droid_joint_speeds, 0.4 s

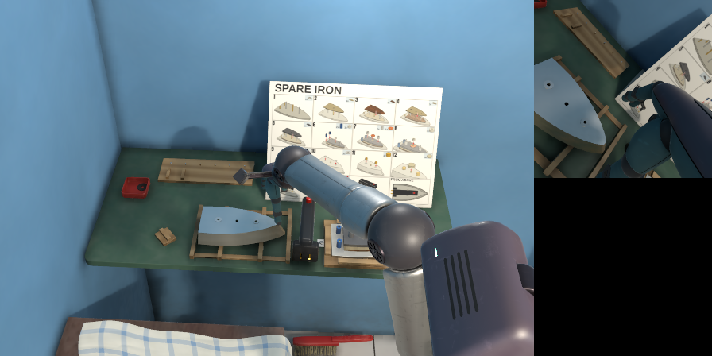R joints -20 18 -32 94 -5 35 25, 593 -85 971, 1 1 -100, 87 -49 0, 96, tips 15 -12 123, 24 106 124, 6 106 126, -10 40 66, -21 39 60. Torso joints 545. Base. Camera -202 623 2014, 56 -48 -67, -66 -75 0

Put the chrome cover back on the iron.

[-0.21, 0.56, -0.13, -0.45, 0.05, 0.27, 0.66, 0.00, 0.000, 0.000, 0.000, 0.000, 0.000, 0.000, 0.000, 0.000, 0.000, 0.000, 0.000, 0.000, 0.000, 0.000, 0.000, 0.000, 0.000, 0.000, 0.000]
